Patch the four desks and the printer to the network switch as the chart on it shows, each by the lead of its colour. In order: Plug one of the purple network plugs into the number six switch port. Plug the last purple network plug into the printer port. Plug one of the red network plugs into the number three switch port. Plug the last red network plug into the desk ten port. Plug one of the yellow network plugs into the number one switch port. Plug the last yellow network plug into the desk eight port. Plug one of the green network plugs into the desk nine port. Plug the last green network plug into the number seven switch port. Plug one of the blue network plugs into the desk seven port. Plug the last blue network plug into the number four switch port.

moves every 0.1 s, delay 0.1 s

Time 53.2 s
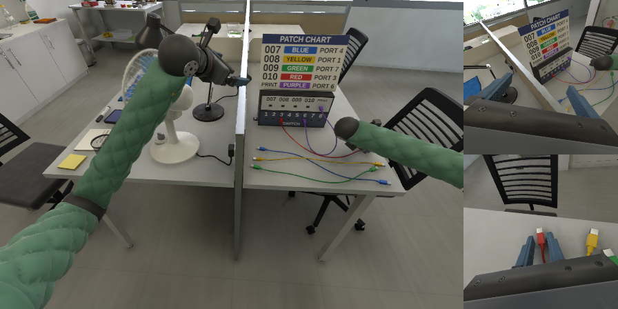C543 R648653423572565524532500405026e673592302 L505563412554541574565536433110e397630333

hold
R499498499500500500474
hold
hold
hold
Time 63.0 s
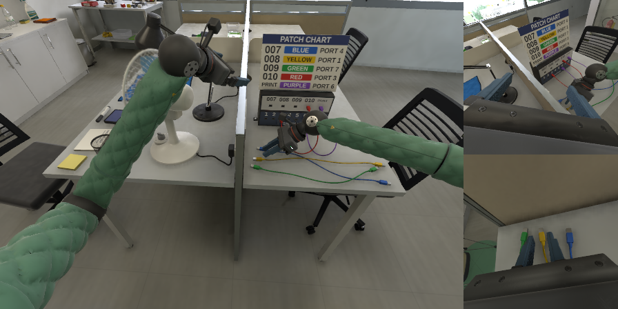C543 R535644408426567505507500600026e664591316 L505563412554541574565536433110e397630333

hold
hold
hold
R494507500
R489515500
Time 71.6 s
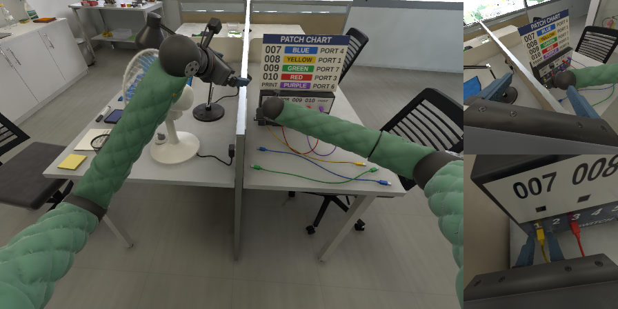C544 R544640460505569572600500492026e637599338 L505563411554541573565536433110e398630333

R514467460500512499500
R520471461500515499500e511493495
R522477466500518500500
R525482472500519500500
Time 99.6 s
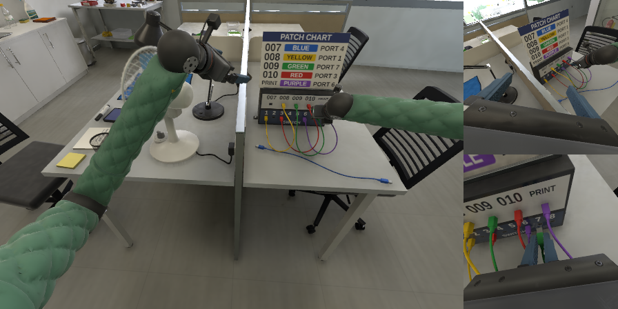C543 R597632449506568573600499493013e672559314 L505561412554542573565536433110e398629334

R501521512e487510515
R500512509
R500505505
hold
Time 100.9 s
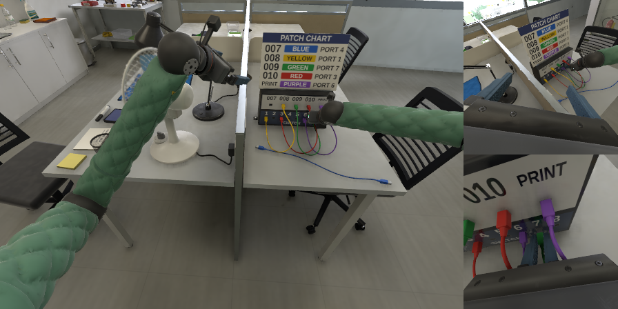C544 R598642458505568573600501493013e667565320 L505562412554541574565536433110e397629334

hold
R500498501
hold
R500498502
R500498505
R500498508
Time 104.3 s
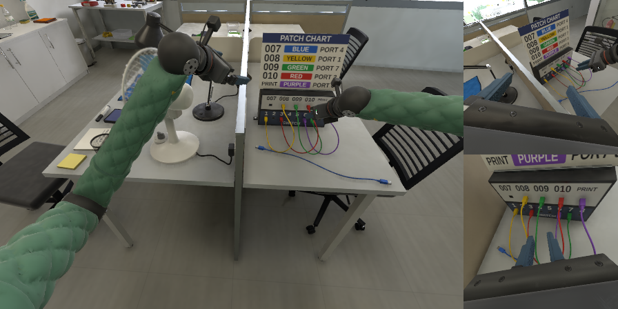C543 R579616430475568569594500534026e679553303 L505562412554541574565536433110e397629334

R472503493500481500500
R472505492500481500500
R471507492501481501500
R470510492501481501500e487498519 Le502501501
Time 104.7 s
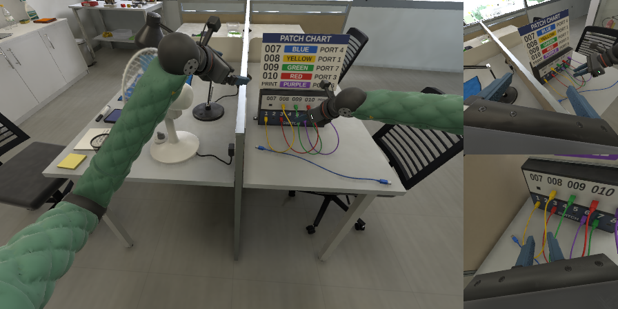C543 R568618427457568560581500558026e678551306 L505562412554541574565536433110e397630334

R469513491500482500500e485500522
R467516491500481500500e484506524
R465522490500481501500e482515525
R465528493501482501500
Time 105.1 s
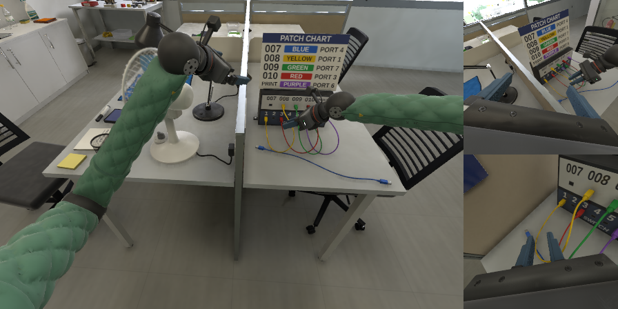C543 R555624424442567547563500578026e673551313 L505562412554541574565536433110e397629334

R464533494501483500500
R470532497500488500500
R478527499500493500500
R486519501
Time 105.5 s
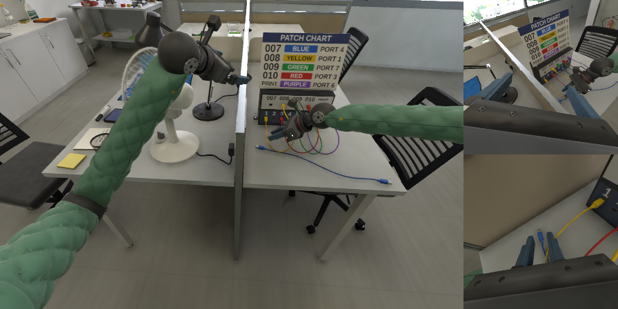C544 R542637422433566533544500590026e666560322 L505562412554542573565536433110e398629334

R491512501501499500500
R496505500
hold
hold
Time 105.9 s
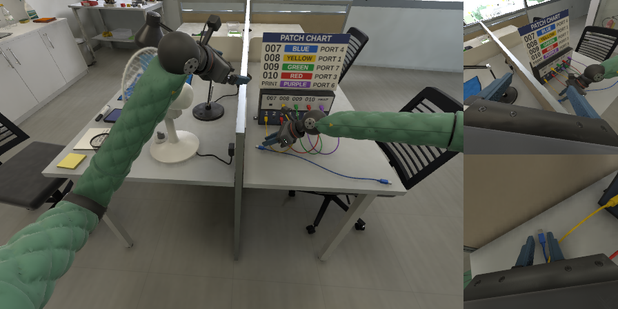C544 R538644423432566531541500591026e663564325 L505561411554541574565536433110e398629334

R494508500500498500500
R490516502500496500500
R491518502
R495511501500499500500e490512508
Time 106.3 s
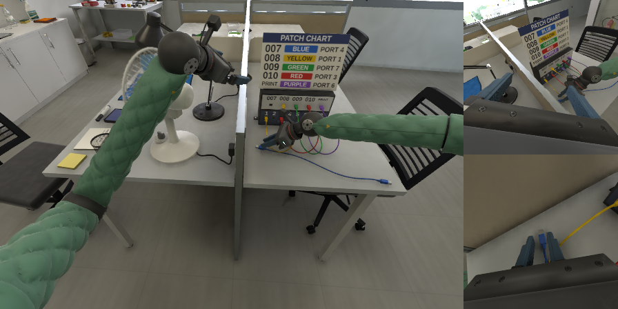C543 R536647424431566529538500592026e661568327 L505561412554541574565536433110e398629334

R498507499e493507506
R499503499
hold
hold
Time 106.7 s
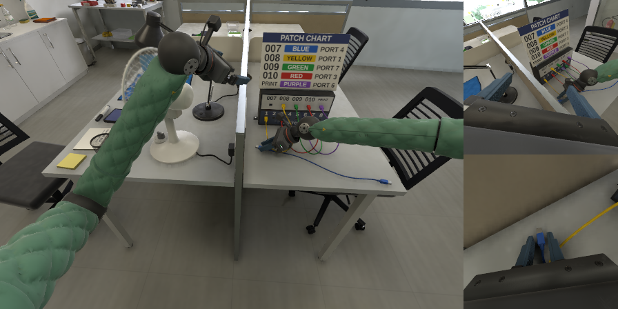C544 R535652424430566528538500593026e660569328 L505562411554541574565536433110e398629334

R499498499500500500474
hold
hold
hold
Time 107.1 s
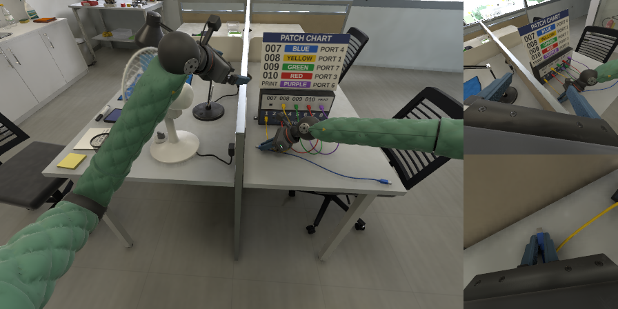C544 R535652424430566528537500593013e660569328 L505562412554541574565536433110e398629334

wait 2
R498494487
R497488475
R498474468501502499500
R499462467500505499500
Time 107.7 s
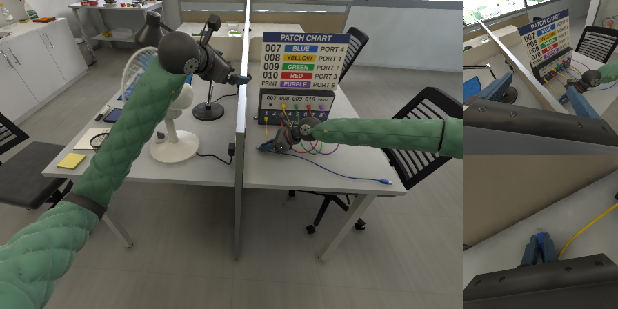C544 R534650420430566528538500593013e662567326 L505562411554542573565536433110e398629333

R500452477500508500500
R502448489500511500500e509469492
R503456500499514500500
R504465505499517500500
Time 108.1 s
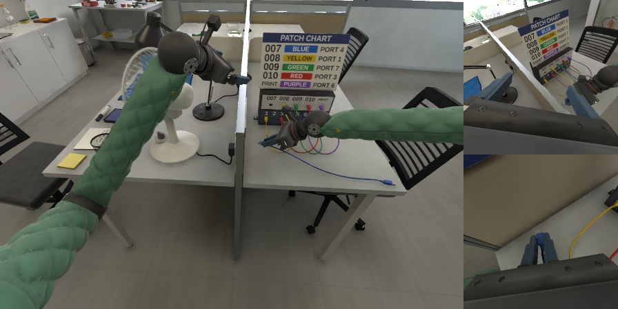C543 R535632411434566536548499588013e668553321 L505561412554541574565536433110e398629334

R504476508500519500500
R504482509500520500500
R504487510501520500500
R504489510501520500500
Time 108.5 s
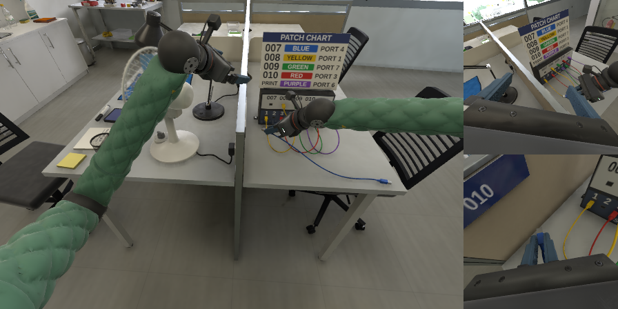C543 R537621414445566551569500573013e669552319 L505561412554541573565536433110e398629334

R504492512501520500500e491510511
R504494513500520500500e488509514
R504494514500520500500e486509516
R505496516500520499500
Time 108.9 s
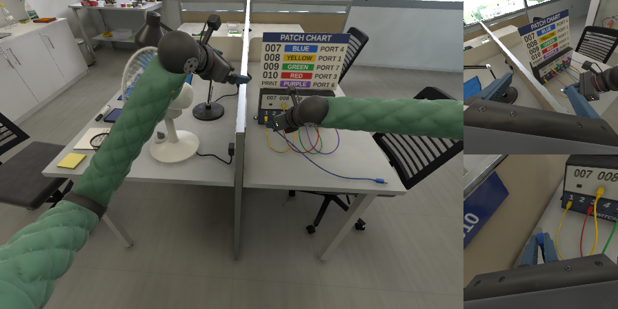C543 R539618419462566565586500550013e667556321 L505561412554541574565536433110e398629334

R506497520500519499500
R506499523500519500500
R507502530501520500500
R507505537501520499500e472509527
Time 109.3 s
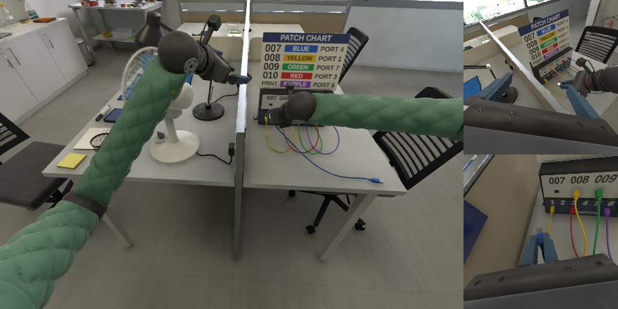C543 R542617428481566573597500524013e661560328 L505561412554541574565536433110e398629334

R507508546500518499500e467508530
R507510549500515500500e467509528
R506510542500510500500e471510523
R504507535501506500500e478507517
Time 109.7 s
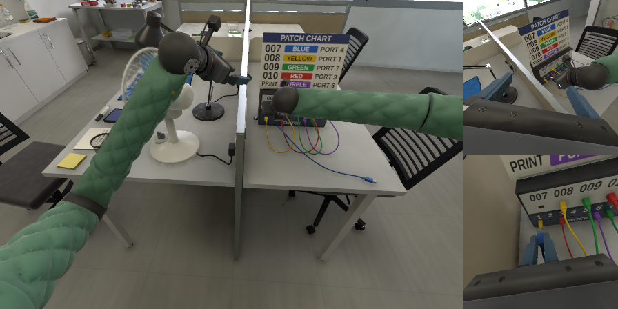C544 R546621446501566575600500499013e651563338 L505562412554542573565536433110e398629334

R502504523501503500500
R501502515
R500500507
hold
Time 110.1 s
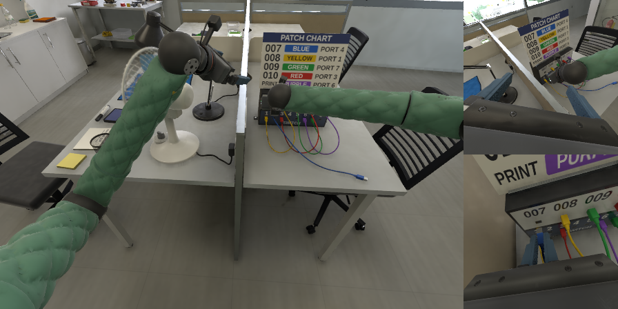C544 R547624457505566575600500493013e645565342 L505562411554541574565536433110e398629334

hold
hold
R499499502
R499499506
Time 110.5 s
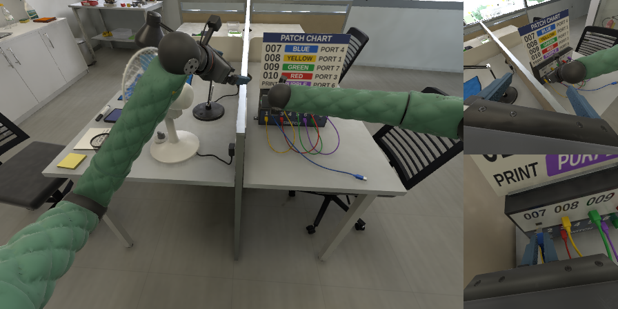C544 R547624458505566575600500493013e645565342 L505562411554541574565536433110e398629334

R499498507
R500498506
R500498504
R500498504
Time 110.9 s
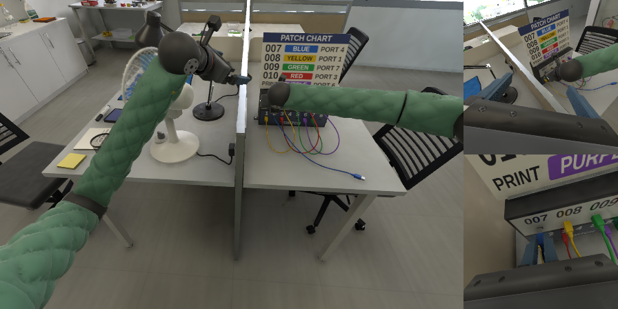C544 R548625461505566575600500493013e643565343 L505562411554541574565536433110e398629334

hold
hold
hold
R499498505
R500498509
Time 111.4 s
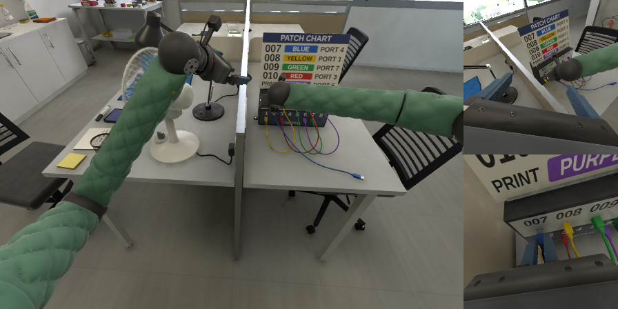C543 R548625462505566575600500493013e643565344 L505562412554541574565536433110e398629334

R500498511
R500498511e490501507
R499498509
hold
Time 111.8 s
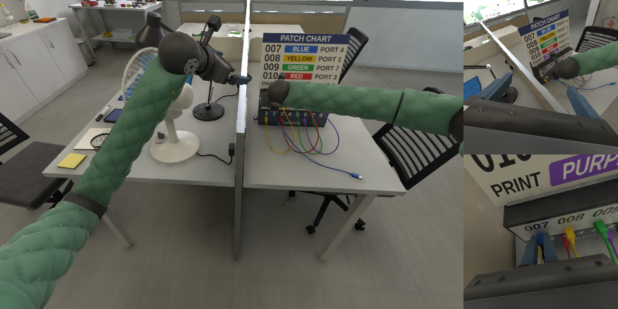C543 R548625465505567574600500493013e641565345 L505562412554541574565536433110e398629334

hold
R499498503501500500500
R499498500500500500513
R499498499
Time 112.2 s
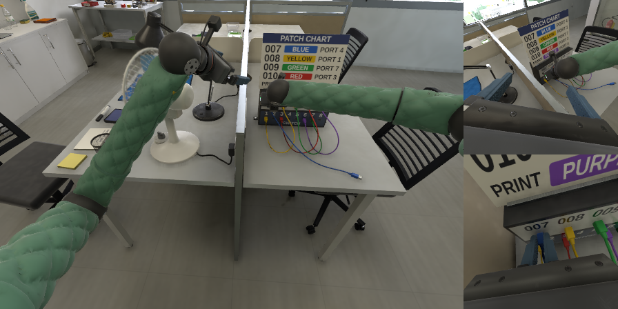C543 R548625465506567574600500493013e641565346 L505562412554541574565536433110e398629334

hold
hold
R499497498
hold
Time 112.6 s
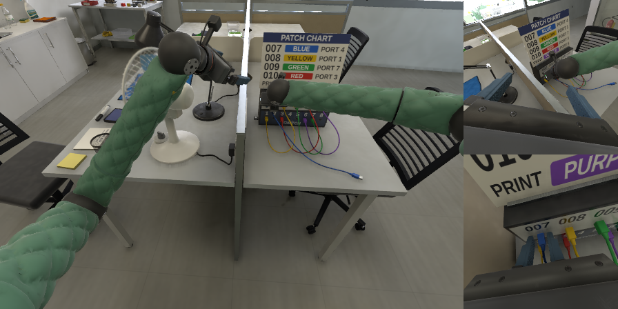C544 R548625464505567574600500493026e641564345 L505562411554542573565536433110e398629333

R499497497
R500491488500501500500
R502483478500504500500
R508478467500510499500e508493495
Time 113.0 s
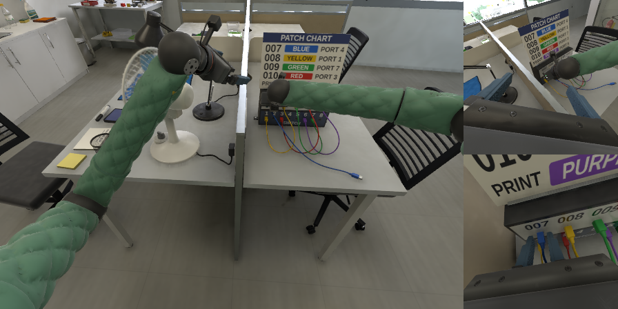C544 R548624462506567574600500492026e642564344 L505562411554541573565536433110e398629333

R514479460500515499500e506494496
R517484460500519500500e504498497
R519490465500520500500e502502498
R520494469500521500500e498503501
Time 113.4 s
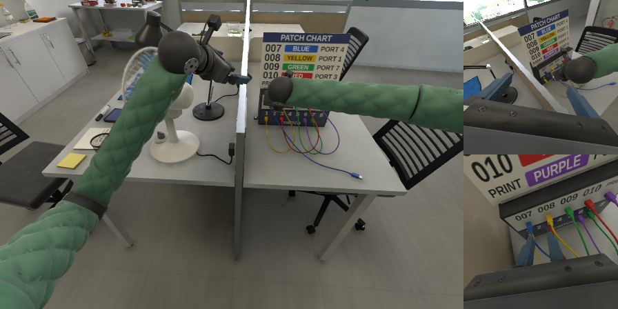C543 R553616448520567572596500474026e647561341 L505561411554541574565536433110e398629334

R521496471499521500500
R520498473499521500500
R520499475499521499500
R521500475500521499500
